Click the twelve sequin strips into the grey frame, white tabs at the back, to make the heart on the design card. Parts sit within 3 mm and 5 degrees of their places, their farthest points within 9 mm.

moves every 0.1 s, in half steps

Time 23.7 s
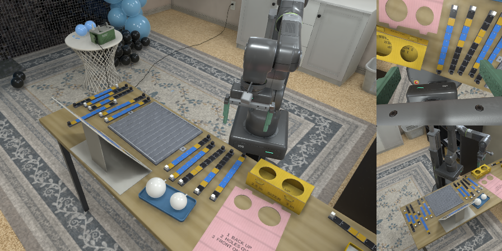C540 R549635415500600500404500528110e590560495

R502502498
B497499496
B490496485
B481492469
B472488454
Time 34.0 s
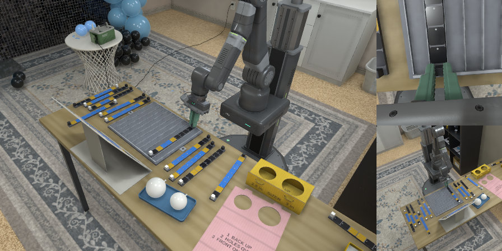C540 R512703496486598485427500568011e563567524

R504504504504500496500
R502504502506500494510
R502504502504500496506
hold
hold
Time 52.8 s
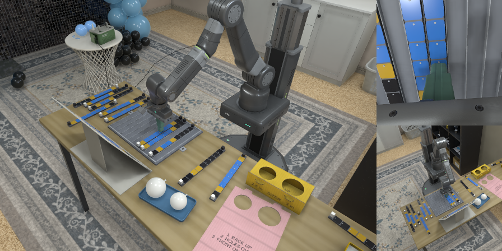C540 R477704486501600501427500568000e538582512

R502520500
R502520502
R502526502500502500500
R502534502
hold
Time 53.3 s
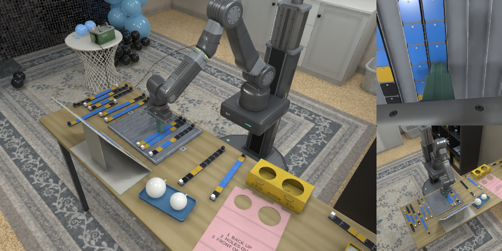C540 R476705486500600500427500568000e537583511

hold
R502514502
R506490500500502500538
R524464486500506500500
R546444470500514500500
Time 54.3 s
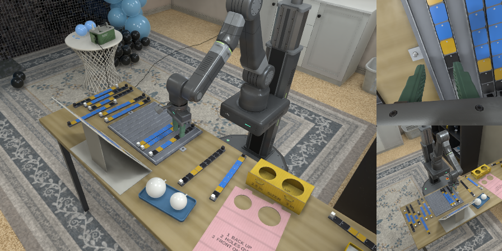C540 R500694470500600501445499584038e555574510

R593488439498528500500
R595490439500526500500
R593492437500526498500
R593494437498528498500
R593494439498528500500
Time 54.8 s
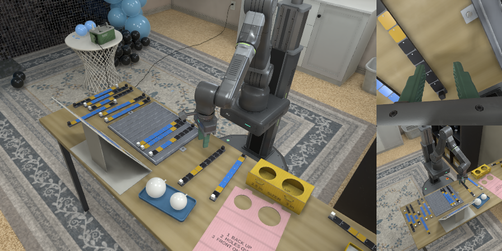C540 R524691453500600500468500595038e569572506

R593494439500528500500
R593496439500526498500
R593496439498526498500
R593496439498528500500
R593496439500528500500
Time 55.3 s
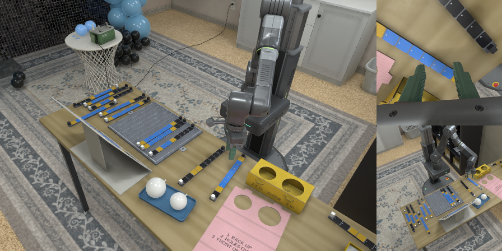C540 R549689437499600500493500600038e580573501

R591494437500528498500
R591494439498526498500
R593494439498526500500
R593494439498528500500
R591494439500528498500
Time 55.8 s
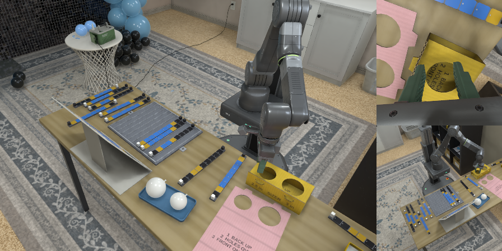C540 R574688419499600500518500598038e591576493

R591494439500526498500
R593496439500526500500
R593498439498528500500
R591500439498528498500
R591504439498526498500
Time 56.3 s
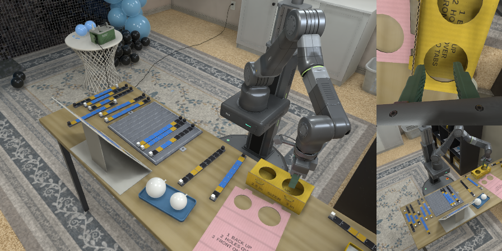C540 R598687402500600500542500591038e602584483

R593508439500526500500
R593514441500528500500
R591518441498528500500
R589524441498526500500
R587530441498526498500
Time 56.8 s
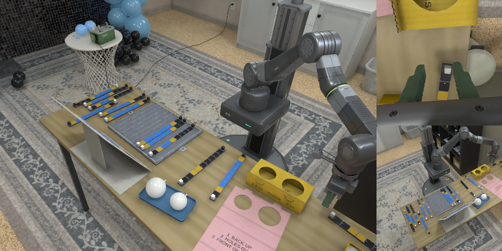C540 R623690386499600500563500578038e615599472

R581534447498524498500
R570532455500522500500
R550526468500516500500
R530518480498508498500
R512506492498504498500
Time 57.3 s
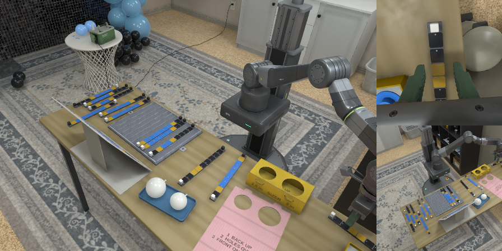C540 R639698375500600500575500566038e624615463

hold
hold
hold
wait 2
R498498504
hold
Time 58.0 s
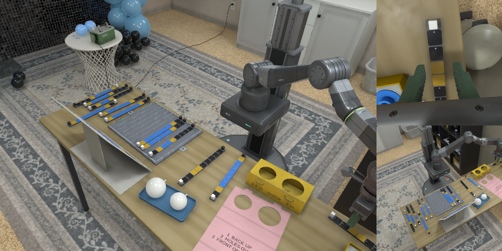C540 R639697375500600500576500565038e624615463

hold
hold
R488502514500500500489
R474502528
R458504544
R452514552500502500500
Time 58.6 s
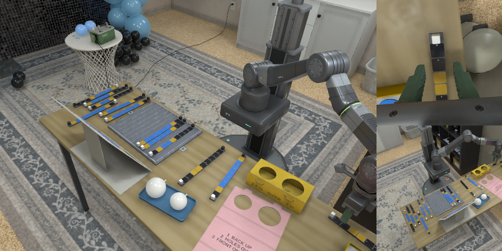C540 R634698380500600500576500565038e621609466

R464530540
R482542520
R496538508
R498524504
R500512502
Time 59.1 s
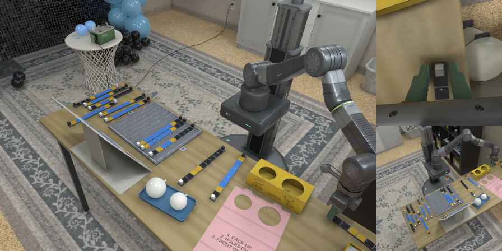C540 R629706385500600500576500565027e619606467

hold
R500500502
R500500502498500500473
R500500502
hold
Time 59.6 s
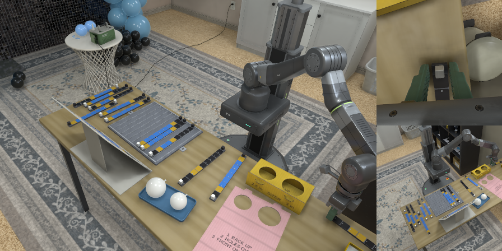C540 R629707385500600500576500565027e619606467

hold
hold
hold
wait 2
R500486502
R498470502498500498500
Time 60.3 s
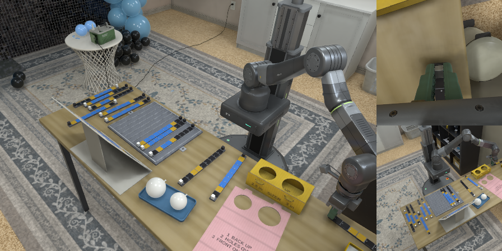C540 R629706385500600500576500565011e619606467

R492444500494496494500
R482424502490490492500
R456420508490480492500
R428432519496470494500
R408446527500468498500
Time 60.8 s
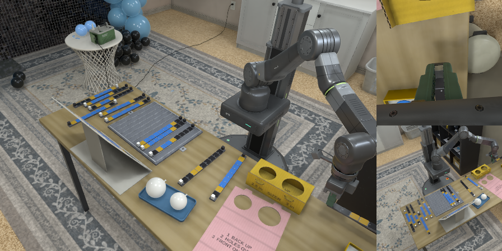C540 R620688386507600494567500575011e611594475

R402460535500468500500
R400472541500468500500
R398482543500468500500
R396492543500468500500
R396498545500468502500
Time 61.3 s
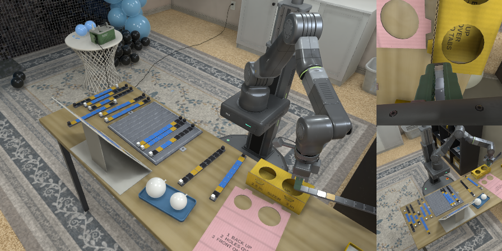C540 R593681396509600496542500591011e597585482

R396504545500470502500
R398508545500470500500
R398512545500470500500
R398512547500468500500
R398512547500468500500
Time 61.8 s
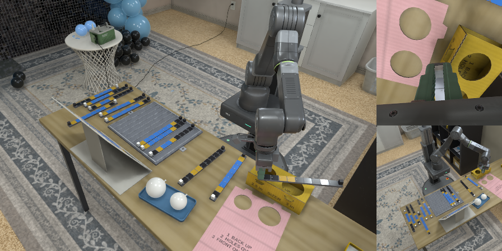C540 R566683408509600499514500599011e584581486

R398510545500470500500
R398508545500470502500
R396508545500470502500
R396506545500468500500
R396506545500468500500
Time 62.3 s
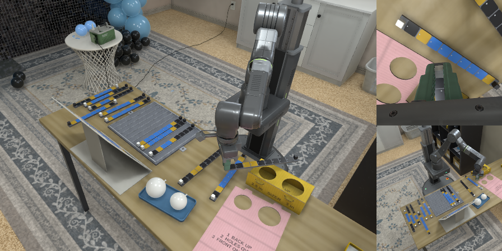C540 R538685419509600501485500599011e571581489

R396506545500468500500
R396508545500470502500
R396510545500470502500
R398512545500470500500
R400518543500470500500
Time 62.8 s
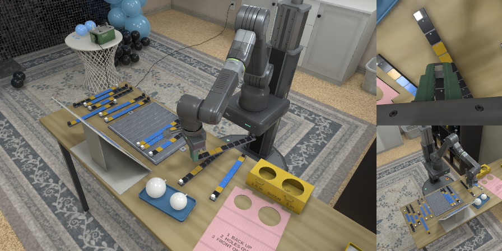C540 R510688431508600503458500591011e557585490

R400524543500470500500
R400528543500468502500
R400530543500470502500
R408528539500472500500
R418524535500476500500
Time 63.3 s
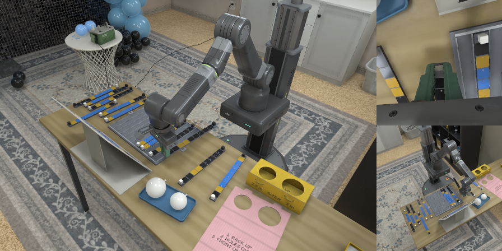C540 R483695441507600505435501576011e542593490

R440516525500482502500
R464508516500488502500
R484504508
hold
hold
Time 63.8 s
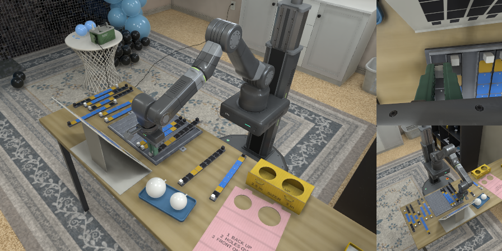C540 R474697445506600506428500569011e536597491

hold
hold
hold
R504500500
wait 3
R502512502498500502500
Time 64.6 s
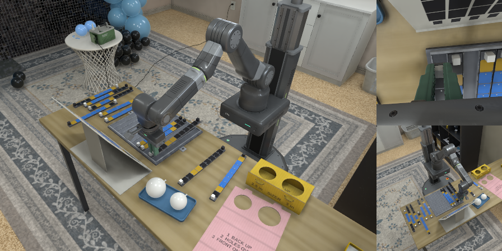C540 R474697445506600506428500569011e537596491

R504526504496500504500
R504530504496498506500
R502528502496498504500
R500522500
R500516502
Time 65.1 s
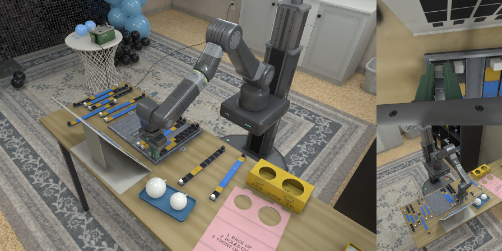C540 R474703445503600503427500568011e536597490

R500508500498500502500
R500504498
R500502498496500504500
R500502500496500504510
R500500500496500502506
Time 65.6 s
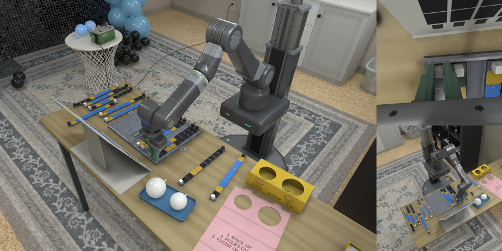C540 R474705445501600501427500568011e537596491

hold
hold
hold
hold
R502500502
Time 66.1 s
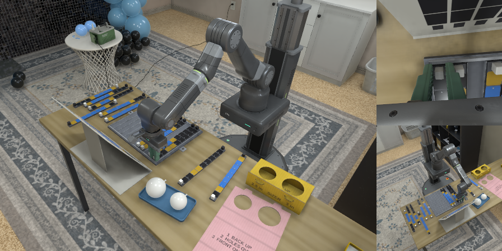C540 R474705445501600500427500568017e537596491

hold
hold
hold
R512494512
R526488526
R548484548
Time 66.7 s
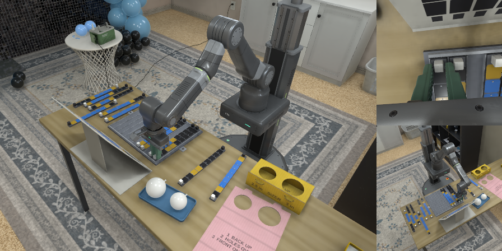C540 R476703448501600500427500568017e538593493

R563488569500500500483
R573492579
R571500577
R557508561
R540516542
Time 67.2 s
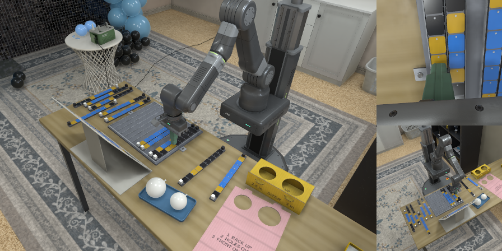C540 R493702466500600500427500568000e548580504

R522520522
R508520508
R502520502
R500520500
R502526502
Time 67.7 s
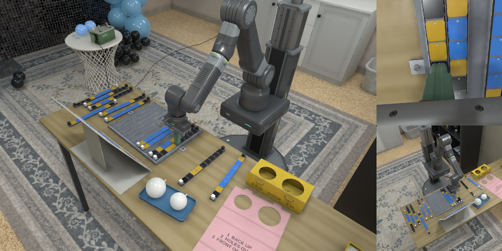C540 R496705468500600500427500568000e548580503

R502532502
R502534502
hold
hold
R502512502
R506490500502500500538
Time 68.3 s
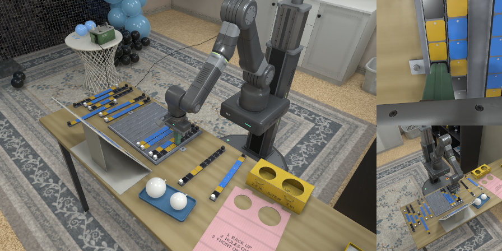C540 R496705468500600500427500568000e548580503

R530466494500498500500
R558448489498496500500
R586460483500494500500
R604484477500492500500
R612498475500492500500
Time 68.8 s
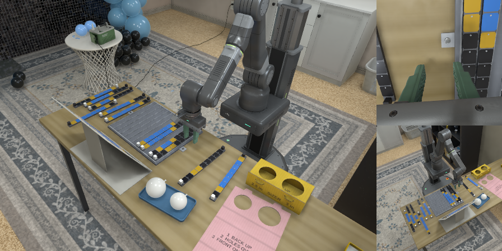C540 R513697464500600500424500565038e561573507

R614502475500492500500
R614502475500492500500
R612504475500492498500
R612504477500492498500
R610504477500494498500
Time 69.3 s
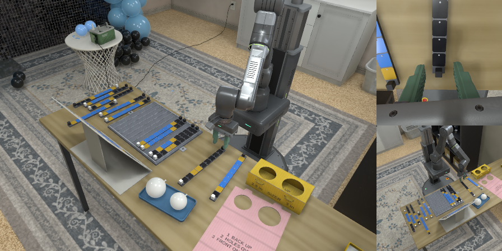C540 R543697458500600501420499559038e576570507

R604502477498494500500
R594502479498494500500
R570502485500494498500
R542502492500496498500
R518502496
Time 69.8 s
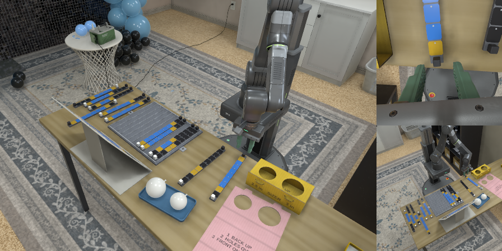C540 R564697453500600500417499555038e586569507

R506502500
hold
hold
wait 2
R496502502
hold
